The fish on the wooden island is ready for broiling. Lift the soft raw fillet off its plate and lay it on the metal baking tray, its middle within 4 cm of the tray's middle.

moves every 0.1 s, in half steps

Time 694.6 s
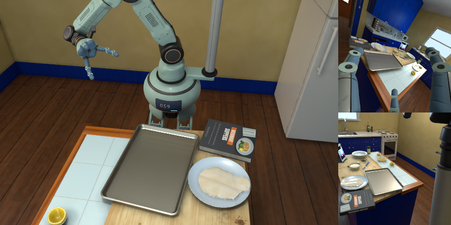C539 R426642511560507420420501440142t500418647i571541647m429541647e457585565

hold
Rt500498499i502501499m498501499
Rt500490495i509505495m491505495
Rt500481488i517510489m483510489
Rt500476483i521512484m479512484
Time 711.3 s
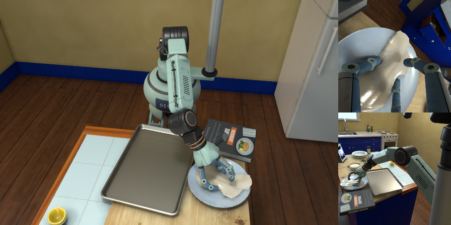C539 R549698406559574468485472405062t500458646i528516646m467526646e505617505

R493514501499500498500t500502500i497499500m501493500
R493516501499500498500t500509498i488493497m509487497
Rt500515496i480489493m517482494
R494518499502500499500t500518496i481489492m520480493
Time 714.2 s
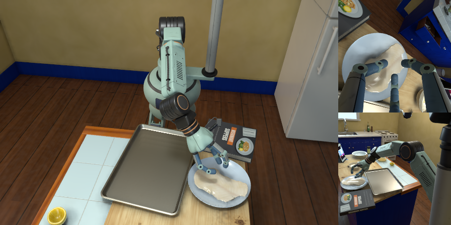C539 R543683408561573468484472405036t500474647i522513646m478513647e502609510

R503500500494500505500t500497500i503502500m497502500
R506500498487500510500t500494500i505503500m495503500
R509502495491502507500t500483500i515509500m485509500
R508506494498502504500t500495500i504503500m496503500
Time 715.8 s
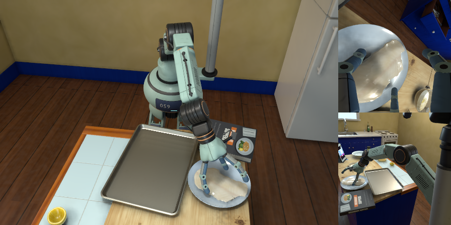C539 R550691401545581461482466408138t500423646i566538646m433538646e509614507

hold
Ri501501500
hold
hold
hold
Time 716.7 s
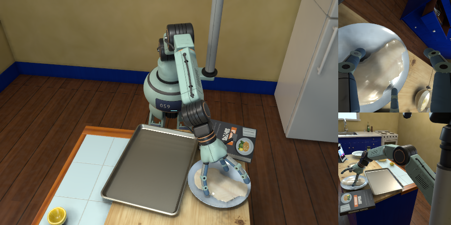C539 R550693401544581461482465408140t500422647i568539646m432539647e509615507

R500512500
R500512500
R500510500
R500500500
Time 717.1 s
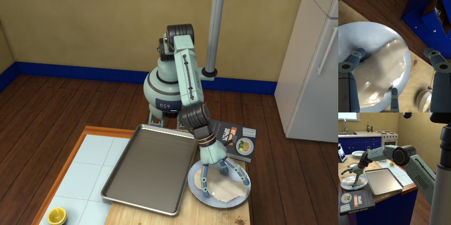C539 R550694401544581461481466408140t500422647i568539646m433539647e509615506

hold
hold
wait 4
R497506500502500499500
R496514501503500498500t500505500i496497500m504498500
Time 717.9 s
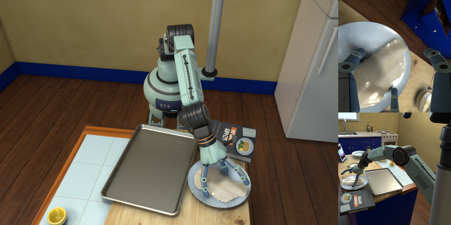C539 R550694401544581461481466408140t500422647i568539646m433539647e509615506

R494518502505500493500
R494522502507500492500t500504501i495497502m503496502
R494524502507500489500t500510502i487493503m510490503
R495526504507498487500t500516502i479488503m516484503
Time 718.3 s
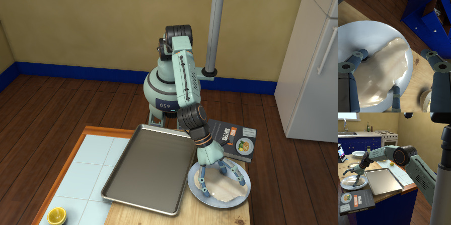C539 R548695402547580463479469407124t500429648i560535648m444539648e508616505

R495528504506498488500t500515502i481489502m514485502
R493524501501500492500t500514501i486492500m512489500
R497522502498500494500t500513499i490495498m509489498
R498522501496498495500t500514498i491495497m509489497
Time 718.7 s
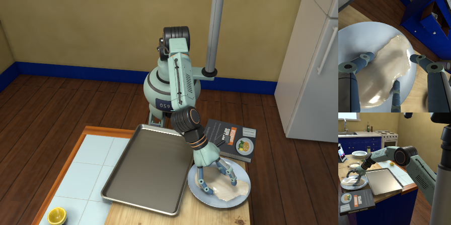C539 R547697403553578465478473406087t500442648i540523649m460530649e506617505

R496520501496498495500t500520497i486492495m514486495
R496520501496500495500t500522497i486492495m514485495
R496518501495500497500t500522497i486492495m515485495
R496514501495500497500t500520497i489494497m514486496
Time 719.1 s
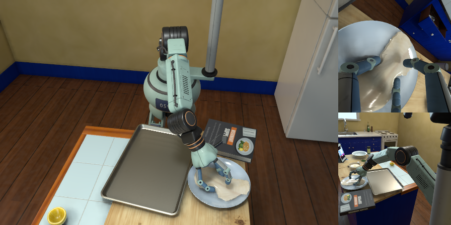C539 R546698404556575464477473407055t500458646i524514643m472523645e505617505

R497514500496500495500t500518497i492495498m513486496
R497512500t500516497i494496499
R498512501499500498500t500516497i495497499m511485496
R497512500t500515497i496498499
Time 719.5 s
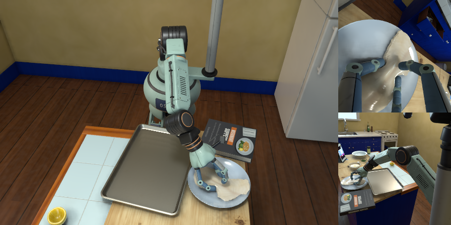C539 R546699404558573463476472407038t500467645i515509641m478522644e504616505

R497512500500500500500t500515497i496498499m511484496
R497514500502500499500t500515496i496498499m511484495
R497514500502500499500t500515496i496498499m511484495
R497514500502500499500t500515496i497498499m511483495
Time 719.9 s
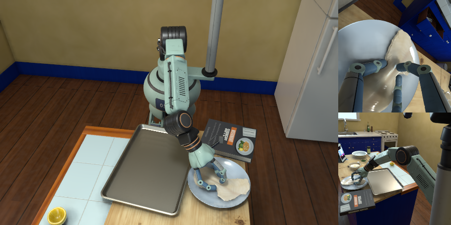C539 R545699404558573464476473407030t500471645i511506640m482522644e503617505

R496514501502500499500
R494514499502500499500t500514496i498499500m510482495
R496514498503500500500t500514495m510482494
Rt500514495i498499499
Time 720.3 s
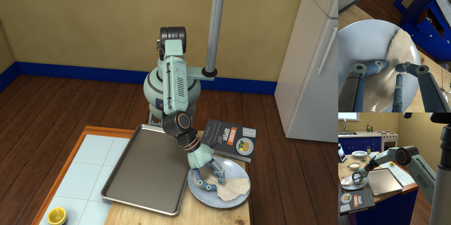C539 R545700405559573465475475406025t500474646i508505640m485521644e503617504

Rt500515495i498499499m509482494
R499514498500500500500
Ri499499500m509482494
Ri499499500
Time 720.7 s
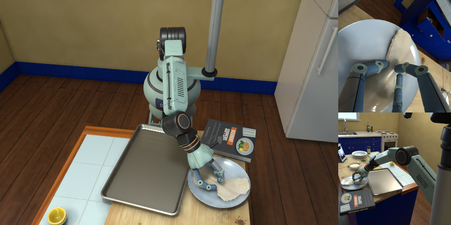C539 R545700405560572465475476406022t500475645i506503639m487521644e503617504

hold
Rt500514495m509482494
Rt500513496i501500501m507482495
Rt500511497i503502502m505484497
Rt500510497i504502503m503485498
Ri504503502
Rt500509498i503502502m503485498
hold
Ri502501501m503485497
hold
Rt500509497m503485497
hold
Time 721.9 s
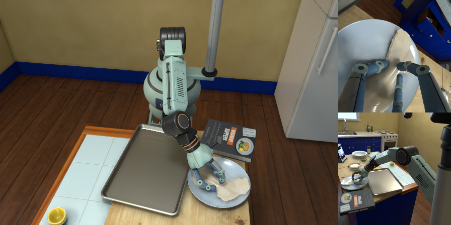C539 R544700405560572465475475406029t500475647i512507643m483523646e502617504

hold
Rt500508498
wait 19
R502510499t500510497i498499500m506483497
R502504499i498499499m507483496
R503496500
R501488502t500511496
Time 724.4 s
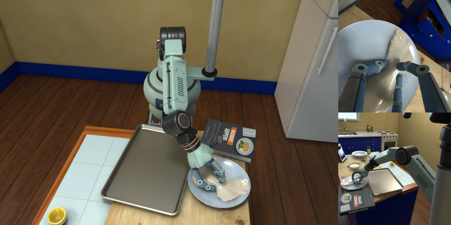C539 R544699405559573465475476406030t500473647i511507643m482522646e503617505

R500478500t500510496i500500501m506484496
R497470500t500508498i503502502m504487498
R496464501t500507498i504502502m503489498
R492460503m505489497
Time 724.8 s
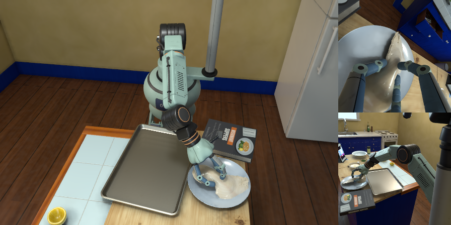C539 R544692405559573465475475406035t500472648i514509644m476520648e502614506

R487458506t500509497
R482454506m509489496
R479458509t500510497i499499500m510489496
R479464509t500511496i497498499m512488495
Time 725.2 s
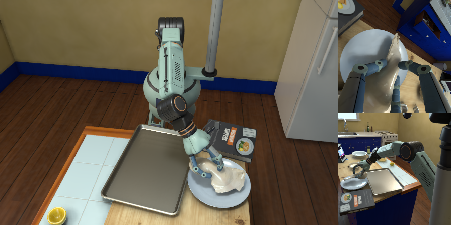C539 R540683406559573465475475406035t500472648i515509645m475519648e501610510

R481476508t500512496i496497498m513488494
R487484506t500512496i496497498m514487494
R492492503t500513495i495497497m515487493
R498496501t500512496
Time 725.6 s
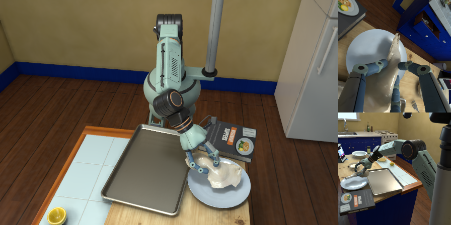C539 R537680407559573465475475406032t500474647i513509644m477517648e499607511

Rm514488494
hold
hold
R492492503502506503500
R481484508502514506500
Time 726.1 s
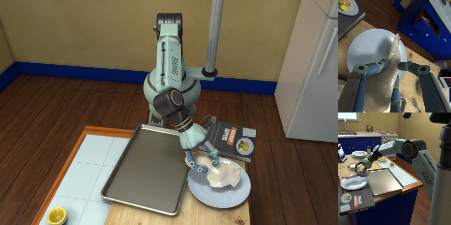C539 R536679408557574464472476407031t500474647i513509644m477516648e499607512

R452476520503520510500
R424478532507526512500
R404484540507526512500
R400496541506524511500
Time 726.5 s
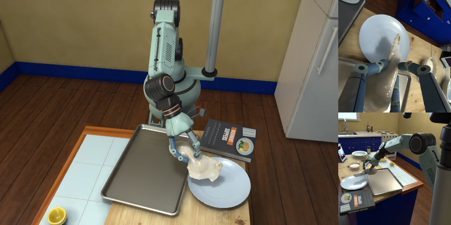C539 R519676414544579458458476412031t500474647i513509644m477516648e497597521

R400510538506522511500
R403522538506520511500
R409534536506520511500
R421544532503520510500
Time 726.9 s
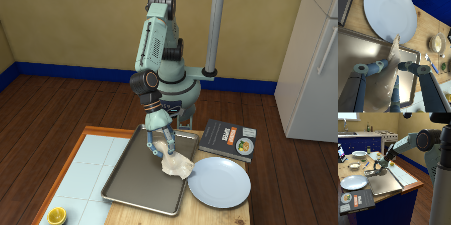C539 R498682422532583455446476419031t500474647i513509644m477516648e492592527

R440556524505520509500
R460558517505516509500
R477556510503512508500
R489546506502510506500
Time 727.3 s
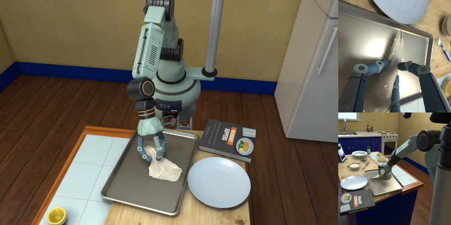C539 R490694425522586453439475425030t500474647i513509643m477516648e490593526

R495534504i497497499
R498524501501504502500t500510496i499498500m511490495
R500512500t500508497i503500501m508491496
Rt500507498i504501502m506490497
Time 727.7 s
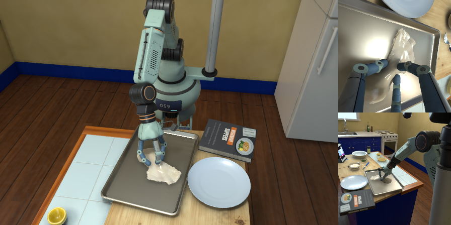C539 R490698425520586453437475426031t500473647i512508643m479519647e490594524

hold
hold
R499500498
R500500497t500506498i503502501m503491498
R501498494t500494499i514508502m493497499
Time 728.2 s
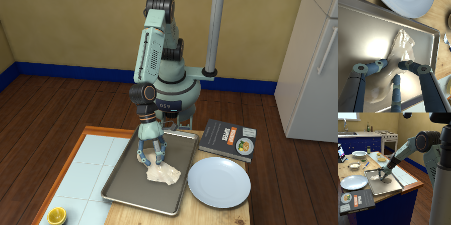C539 R490698425520586453437474426036t500471648i516510645m477520648e490594524

R504496492t500498499i510506502m496495499
R504496492t500489498i518510501m487501498
R504494492t500498498i507504500m494497498
R503494490t500487498i514508500m485503498
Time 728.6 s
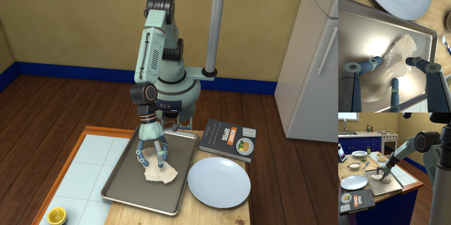C539 R491697423520586453437475426062t500460647i532519646m465520646e491595524

R503494490t500493499i507504500m491501499
R502494493t500484500i515508500m486508500
R504494492t500496500i507504500m496504500
R504492492t500487500i514508500m490508500
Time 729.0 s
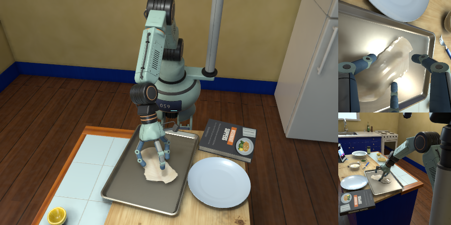C539 R491695421520586453437475426089t500447646i544526647m454526646e491595523

R503492490t500496500i506503500m496503500
R504490492t500485500i514508500m487508500
R504488492t500478500i521512500m480512500
R502474496t500477499i521512498m480512499
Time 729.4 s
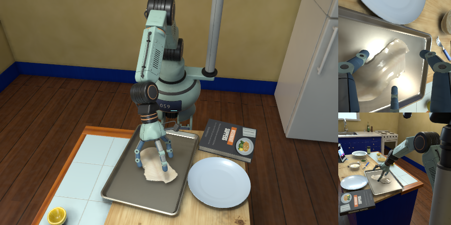C539 R492693420520586454437475426134t500425647i565538648m435537647e491596523

R500460500t500488500
R496440508t500495499
R491424517t500497499i501501500
R488412527t500498499
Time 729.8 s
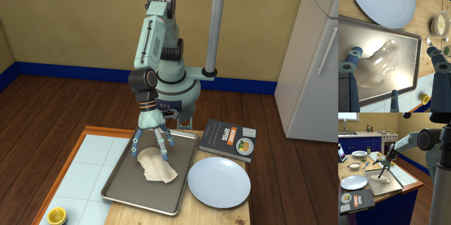C539 R491679422520586453437475426142t500415646i573542645m427542645e492591528

R486410534t500500499
R484422535t500501500
R485438532
R490456526
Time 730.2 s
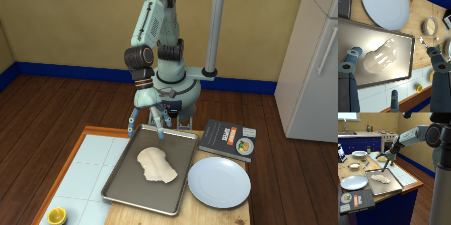C539 R488663429520586453437474426142t500416645i573542646m427542645e492584539

R494472518
R496488508
hold
hold
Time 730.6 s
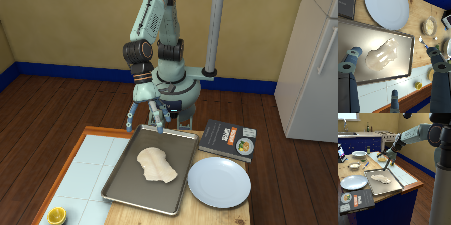C539 R487661431520586453438475426142t500416645i573542646m427542645e492582542

hold
hold
hold
hold
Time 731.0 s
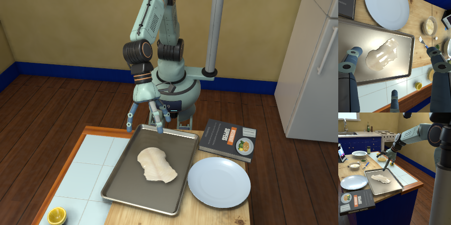C539 R487661431520586453438475426142t500416645i573542646m427542645e492582542

hold
hold
hold
hold
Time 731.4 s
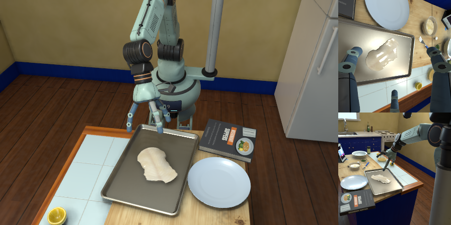C539 R487661431520586453438475426142t500416645i573542646m427542645e492582542

done
